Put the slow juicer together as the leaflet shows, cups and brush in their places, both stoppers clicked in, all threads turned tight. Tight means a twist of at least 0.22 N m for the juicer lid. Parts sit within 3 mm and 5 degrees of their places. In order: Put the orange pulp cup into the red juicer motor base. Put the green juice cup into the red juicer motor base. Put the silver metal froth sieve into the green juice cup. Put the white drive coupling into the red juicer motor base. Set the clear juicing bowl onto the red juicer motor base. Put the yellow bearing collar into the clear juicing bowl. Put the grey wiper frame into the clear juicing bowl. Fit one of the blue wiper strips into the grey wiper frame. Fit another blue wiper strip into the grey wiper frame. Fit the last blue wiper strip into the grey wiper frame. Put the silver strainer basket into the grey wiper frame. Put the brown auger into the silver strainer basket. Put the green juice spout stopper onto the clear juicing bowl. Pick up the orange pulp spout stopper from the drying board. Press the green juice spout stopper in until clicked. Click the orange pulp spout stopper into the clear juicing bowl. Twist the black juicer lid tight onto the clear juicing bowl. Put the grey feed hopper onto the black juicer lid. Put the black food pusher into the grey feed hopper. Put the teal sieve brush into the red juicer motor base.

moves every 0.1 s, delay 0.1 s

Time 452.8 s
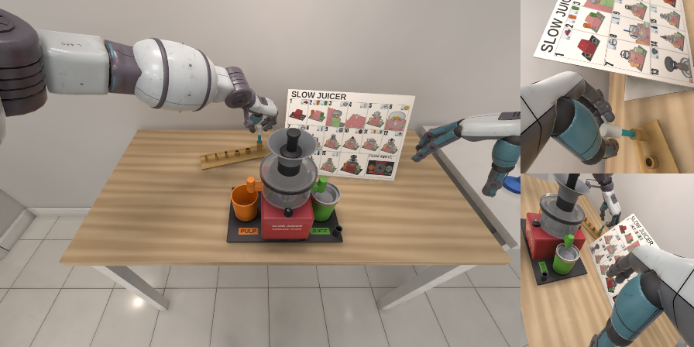C548 R608594336500600499436500577119t522486652i534629653m509630654e672541216 L498630427481592533413500450030t522467653i534416655m509416654e407532330 E500548

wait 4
Lt500496500i500502500m500503500
Lt500494500i500505500m500505500
Lt500494500m500506500
Lt500495500i500505500m500506500
Lt500495500i500505500m500506500
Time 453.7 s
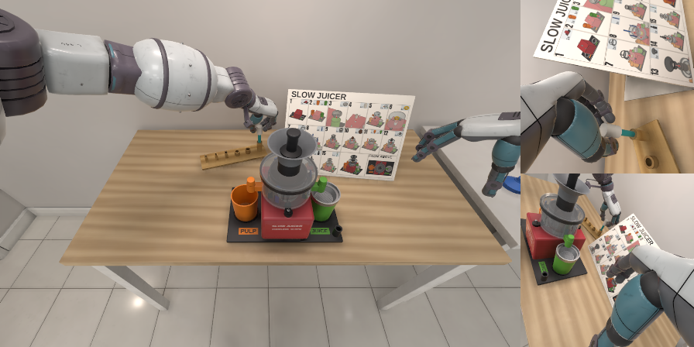C548 R608594336500600499436500577119t522486652i534629653m509630654e672541216 L498630427481592533413500450023t522463654i534420655m509420655e407532330 E500548

Lt500495500i500505500m500506500
Lt500499500i500501500m500506500
Li500499500m500503500
Lt500492498i499504499m500502498
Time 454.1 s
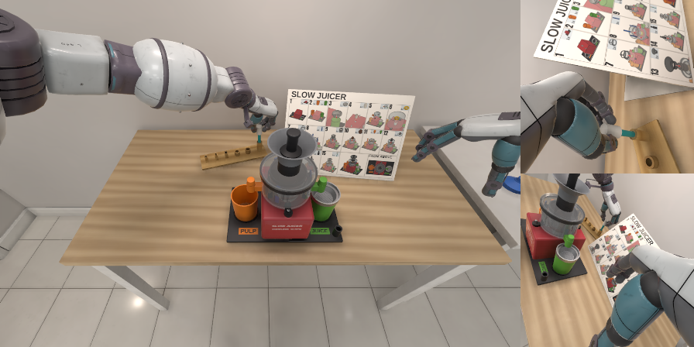C548 R608594336500600499436500577119t522486652i534629653m509630654e672541216 L498630427481592533413500450015t522460654i534423655m509427655e407532330 E500548

Lt501486496i499507498m500503497
L500496500t501488496i499506498
L500486500t501487496i499507498m500505498
L500476500e496486497
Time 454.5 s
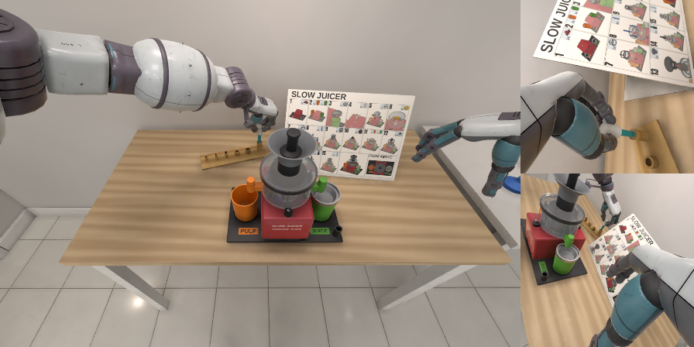C548 R608594336500600499436501577119t522486652i534629653m509630654e672541216 L498630427481592533413500450013t522458653i534423655m509427654e407532330 E500548

L500469500e497481497
L500463499m499506498e496479496
L501457498e494477494
L505453492e495472493
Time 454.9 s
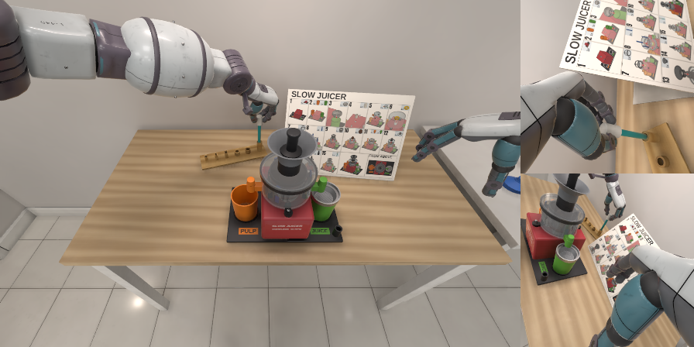C548 R608594336500600499436500577119t522486652i534629653m509630654e672541216 L498617427481592533413500450013t521458653i534423655m509427654e405524328 E500548

L512455481500501500500e495470492
L518458471t502487496i499508498e495470491
L521460466499502500500t502486496e497473492
Re500501499 L522459465499502500500t502484495i498509497m500506497e499472492
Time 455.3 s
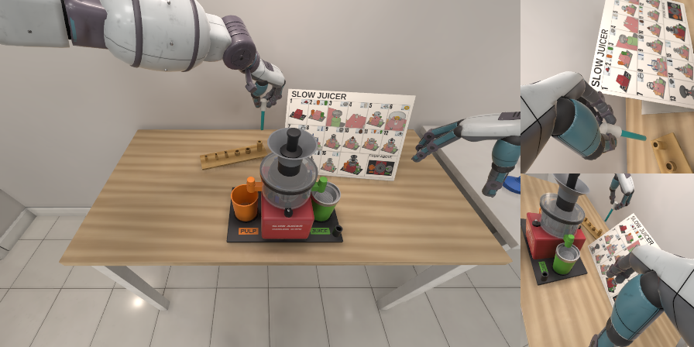C548 R608594336500600499436501577119t522486652i534629653m509630654e672541216 L502598419481592534413500451012t521458653i534423655m509428654e403512325 E500548

L521462465499502500500m500507497e499474491
L521464465e501474491
L522460466500502500500e504472491
L522461465e504474491
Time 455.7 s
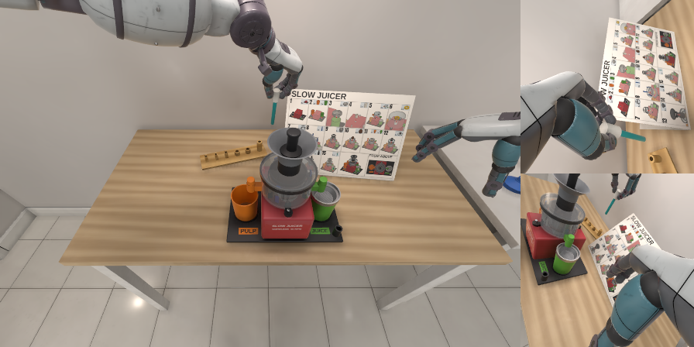C548 R608593336500600499436500577119t522486652i534629653m509630654e672542215 L511581404483592534411500454012t521458653i534423655m509428654e402500321 E500548

L522463464499502500500e505476491
L522461465499502500500e506474490
L522462465499502500500e508474490
L522462465
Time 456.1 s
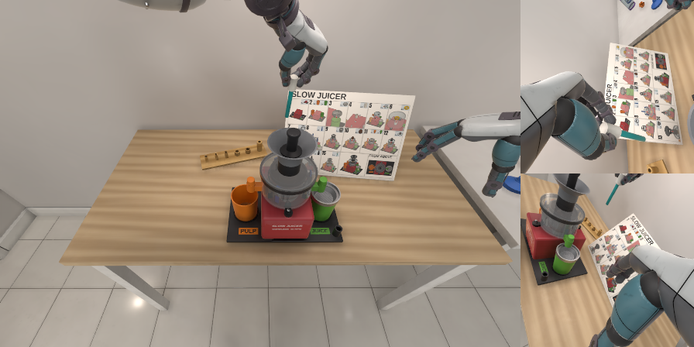C548 R608593336500600499436501577119t522486652i534629653m509630654e672542216 L521564389484592534410500456012t521458653i534423655m509428654e404489317 E500548

L523466463499502500500t502486496m500505498
L524472460t502487497i499508498e512478491
L527484457500502500500t502487496e516479493
L528496454500503501500t501488497m499504498e518483496
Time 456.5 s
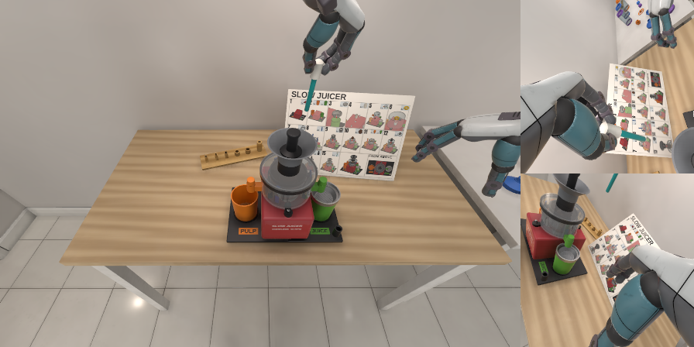C548 R608594336500600499436501577119t522486652i534629653m509630654e672542216 L531550373485593535409500459012t522458653i534423655m509428654e408479312 E500548

L529506454t501487496i498509497m499505498e521487499
L528515455499502500500t502485495i498510497m499506497e523491501
L527520456500503500500t502484495e525494503
L526523457500503500500e527496505
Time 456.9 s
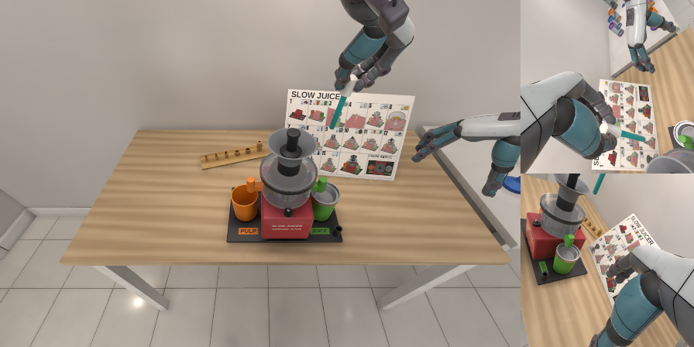C548 R608594336500600499436501577119t522486652i534629653m509630654e672542216 L543551353485592535408500462012t521457653i534423655m508428654e417473311 E500548

L526526458t502485495e529500508
L523530462499502500500e525518518
L517536473e518530523
L509541486500501499500e515529520
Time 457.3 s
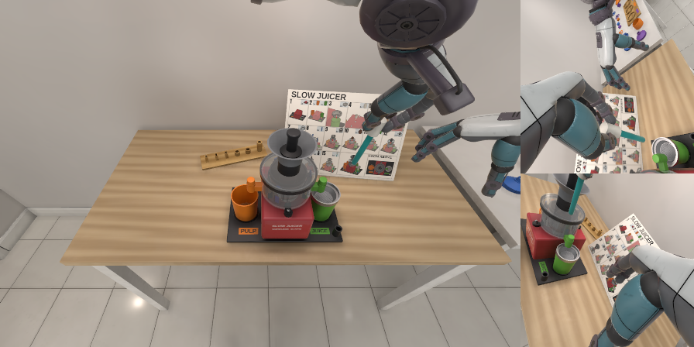C548 R608594336500600499436500577119t522486652i534629653m509630654e672542216 L554563335486592536406499465011t521457653i534423655m508428654e428475316 E500548

L503544495500501499500e512526516
L500545498e509526515
L500547499e509530516
L500545500e509531515
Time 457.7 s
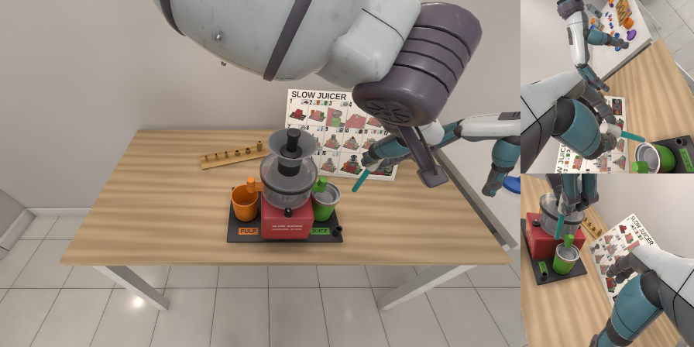C548 R608594336500600499436501577119t522486652i534629653m509630654e672542216 L557581331487593535406500466011t521457653i534423655m508428654e434487323 E500548

L500545500e509532514
L500546500e508535514
L499546500e507536513
L499542500e508532511
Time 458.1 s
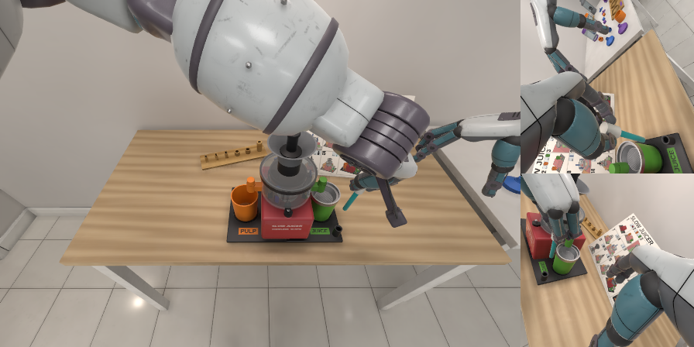C548 R608594336500600499436501577119t522486652i534629653m509630654e672542216 L557601331487593535406500466011t521457653i534423655m508428654e438501330 E500548

Re500499500 L500534499e507526508
L501523499e505519505
L500511500i498511497
hold
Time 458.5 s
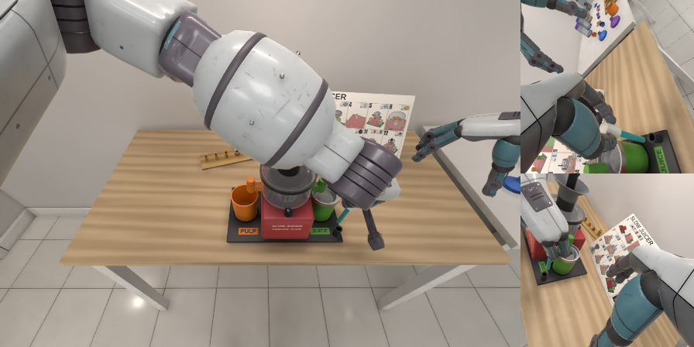C548 R608594336500600499436501577119t522486652i534629653m509630654e672542216 L557616331487593535406500466011t521457653i534423655m508428654e441512333 E500548

L499500500
hold
hold
hold
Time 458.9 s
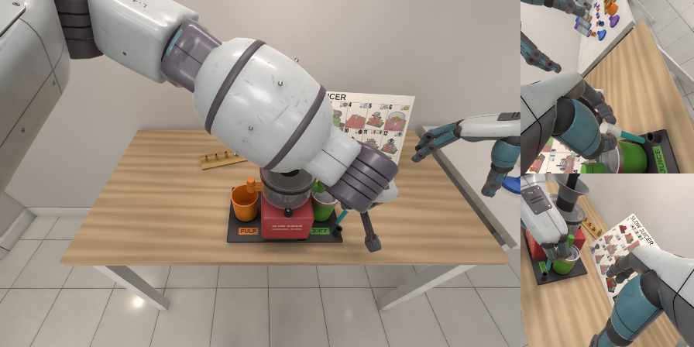C548 R608594336500600499436500577119t522486652i534629653m509630654e672542216 L557617331487593536406500466011t521457653i534423655m508428654e440513333 E500548

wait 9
Li498512496m500505498
hold
hold
hold
hold
hold
L500501500499500499500
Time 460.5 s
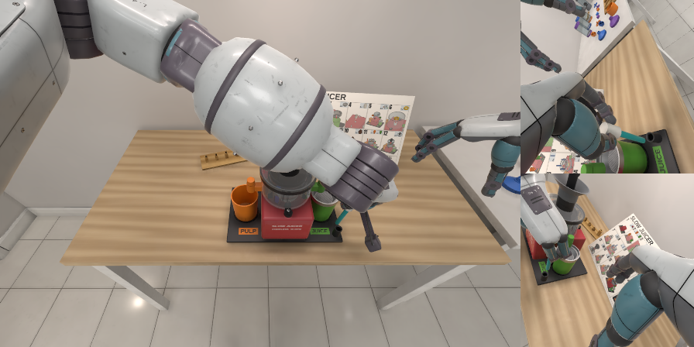C548 R608594336500600499436500577119t522486652i534629653m509630654e672542216 L557617331487593536406500466011t521457653i534424655m508428654e440513334 E500548

L500503501498500498500
L500504501497500498500
R500500500 L499503501497500498500
L500503500497500497500
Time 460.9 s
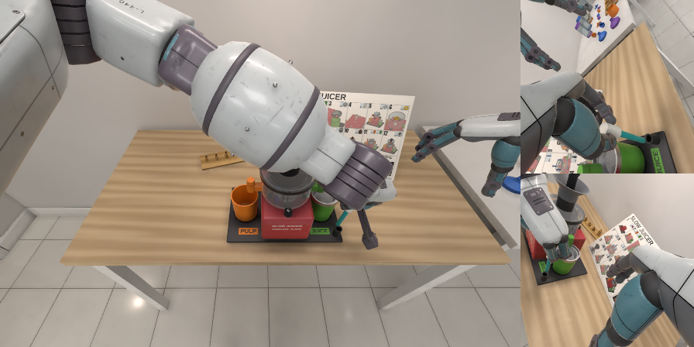C548 R608594336500600499436500577119t522486652i534629653m509630654e672542216 L557618331489594533406501466011t521457653i534424655m508428654e439515334 E500548

L500503500498500497500
L499503501498500498500
L499504501497500498500
L500508500
